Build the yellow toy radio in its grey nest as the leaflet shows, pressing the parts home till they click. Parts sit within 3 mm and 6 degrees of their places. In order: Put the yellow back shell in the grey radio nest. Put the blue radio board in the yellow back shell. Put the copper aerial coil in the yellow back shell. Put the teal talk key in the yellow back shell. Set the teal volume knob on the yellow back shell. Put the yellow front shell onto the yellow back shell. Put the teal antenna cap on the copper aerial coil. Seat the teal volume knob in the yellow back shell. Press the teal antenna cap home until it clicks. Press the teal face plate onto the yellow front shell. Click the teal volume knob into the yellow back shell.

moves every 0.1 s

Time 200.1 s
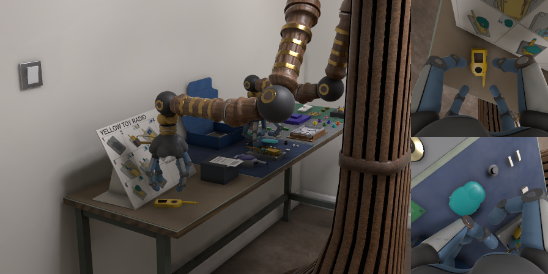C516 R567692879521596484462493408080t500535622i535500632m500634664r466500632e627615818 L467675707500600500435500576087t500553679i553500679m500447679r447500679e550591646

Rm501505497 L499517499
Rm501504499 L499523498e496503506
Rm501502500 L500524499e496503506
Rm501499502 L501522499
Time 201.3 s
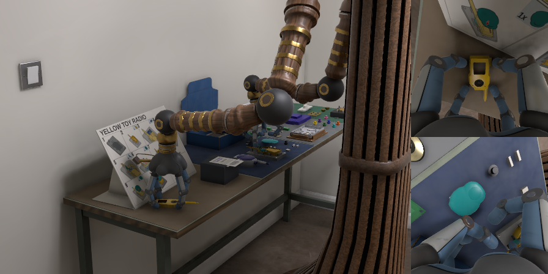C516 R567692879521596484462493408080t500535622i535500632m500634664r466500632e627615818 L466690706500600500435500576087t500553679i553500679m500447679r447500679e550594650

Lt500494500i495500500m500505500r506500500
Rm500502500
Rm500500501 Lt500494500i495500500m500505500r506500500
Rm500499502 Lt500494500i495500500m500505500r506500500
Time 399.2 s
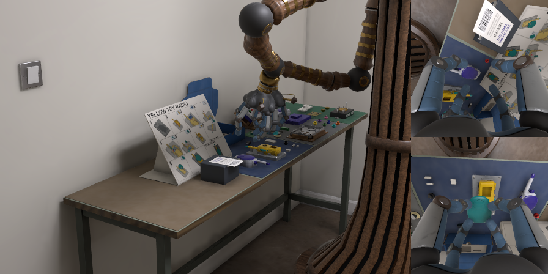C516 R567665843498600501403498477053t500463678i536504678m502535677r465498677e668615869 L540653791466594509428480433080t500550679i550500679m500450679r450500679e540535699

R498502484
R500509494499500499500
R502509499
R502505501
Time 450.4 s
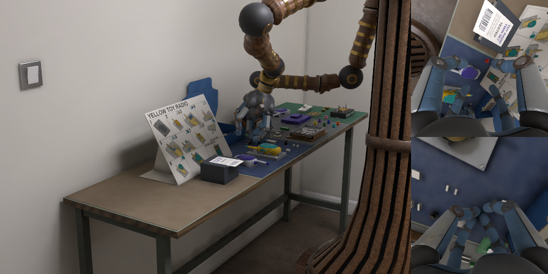C516 R561689884505600492443509582006t500488678i525500678m499514680r475500679e661614875 L540653791466594509428480433080t500550679i550500679m500450679r450500679e540535699

R499500503491504494500t500499500m498501499
R500499503492504494500t500498503m500498498
R500500503492503495500t500499503m502496497
R499500503492503496500m502497499
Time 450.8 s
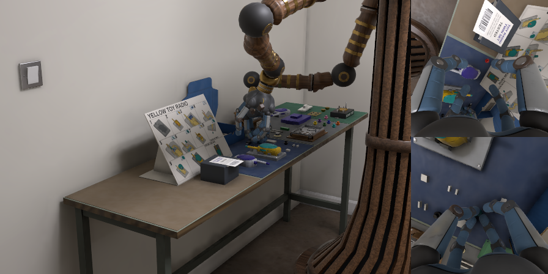C516 R561690884513597479449524583007t500487679i525500678m499513679r475500679e654612878 L540653791466594509428480433080t500550679i550500679m500450679r450500679e540535699

R500500503493503496500t500501500m501499500e483494502
R500500503494503496500t500502499m501499501
R501500501496502497500t500503498
R501499501498501499500t500504498m502499501
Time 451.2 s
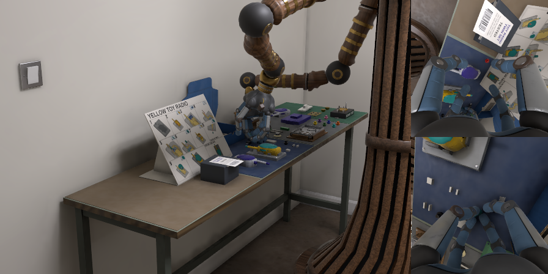C516 R560690885517594470455535582005t500487679i525500678m500512679r475500679e648610879 L540653791466594509428480433080t500550679i550500679m500450679r450500679e540535699

Rt500504498m502499500
R502500500499500500500t500503498m502499499
R502498500m502499498
R501495500501500500500t500500499m500500498
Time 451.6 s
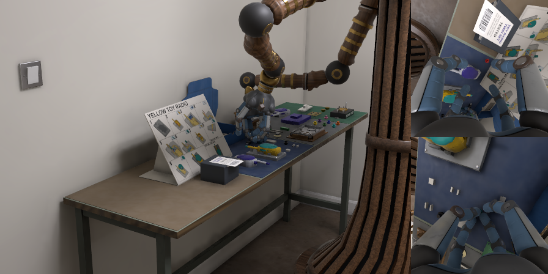C516 R560689885517593468455536582002t500490677i525500678m502512679r475500679e648610880 L540653791466594509428480433080t500550679i550500679m500450679r450500679e540535699

R501493500503500502500t500497501m498500498
R501492499505500503500t500497502m498501501
R502491497509500505500
R502492496512501507500
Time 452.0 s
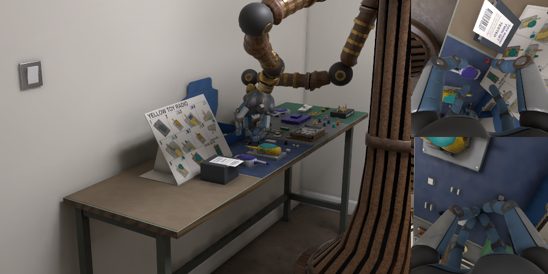C516 R560686885513596476454527584005t500488679i525500678m500512679r475500679e653611878 L540653791466594509428480433080t500550679i550500679m500450679r450500679e540535699

R502493497513501507500
R502493497512500507500
R501494497511500507500
R501495497510500506500
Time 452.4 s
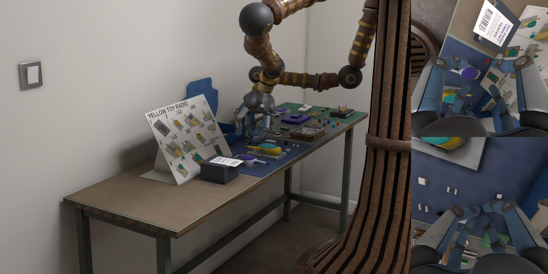C516 R560683884503600495453506588005t500487679i525500678m500512679r475500679e662614874 L540653791466594509428480433080t500550679i550500679m500450679r450500679e540535699

R502496498506500503500
hold
hold
hold
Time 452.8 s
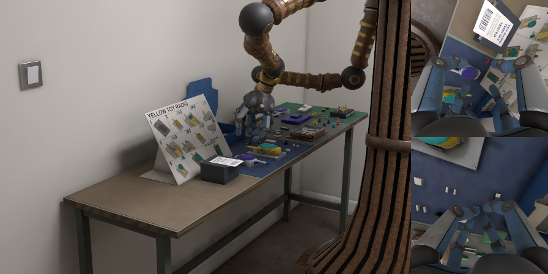C516 R560683884500600500453500588005t500487679i525500678m500512679r475500679e664615873 L540653791466594509428480433080t500550679i550500679m500450679r450500679e540535699

R501494500
R500487500500499500500
R500481499
R500479499500499500500
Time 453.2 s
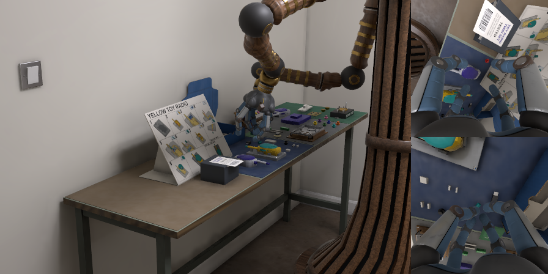C516 R560676883500600500452500588005t500487679i525500678m500512679r475500679e664615873 L540653791466594509428480433080t500550679i550500679m500450679r450500679e540535699

R500481500500498500500
R500486500
R501493500
R501497500
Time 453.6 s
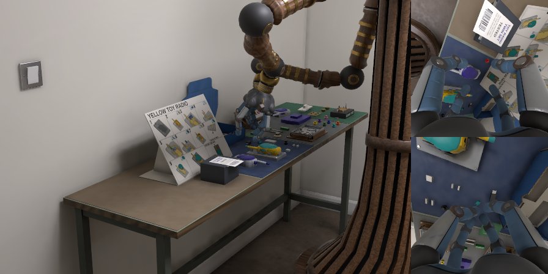C516 R559672883500600500450500587005t500487679i525500678m500512679r475500679e663614873 L540653791466594509428480433080t500550679i550500679m500450679r450500679e540535699

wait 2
Ri501500501m500501500r499500500
Rt500486505i517500506m500514505r483500506
Rt500454510i556500508m500546510r453500509
Rt500430507i596500492m500572506r411500496
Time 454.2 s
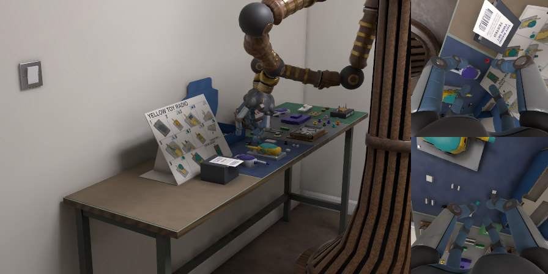C516 R559672883500600500450500587040t500469685i546500685m500529685r456500686e663614873 L540653791466594509428480433080t500550679i550500679m500450679r450500679e540535699

Rt500430497i596500476m500571498r400500473
Rt500450491i564500473m500556490
Rt500472491i527500482
Ri511500491r488500491
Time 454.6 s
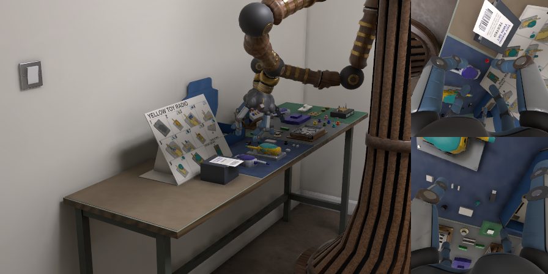C516 R559672883500600500450500587190t500394681i640500663m500604681r359500661e663614873 L540653791466594509428480433080t500550679i550500679m500450679r450500679e540535699

Ri505500496r495500496
Rt500502500i507500493m500499499
Rt500515503m500488503
Rt500533508m500479506
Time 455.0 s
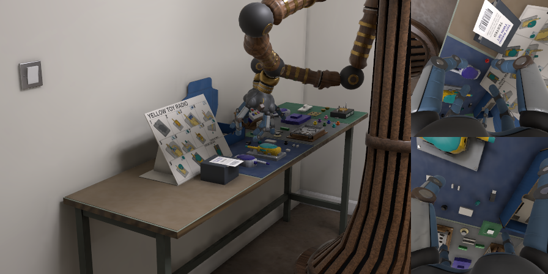C516 R559672883500600500450500587190t500396680i645500658m500605680r354500658e663614873 L540653791466594509428480433080t500550679i550500679m500450679r450500679e540535699

Rt500534507m500479505
Rt500534503m500478503
Rt500534500i501500500m500478502
Rt500533497m500478501
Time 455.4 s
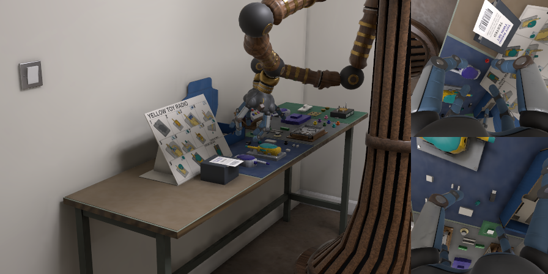C516 R559672883500600500450500587116t500441687i648500656m500577685r354500658e663614873 L540653791466594509428480433080t500550679i550500679m500450679r450500679e540535699

Rt500525495m500479500
Rt500517493m500479498
Rt500509495m500479497
Rm500479496
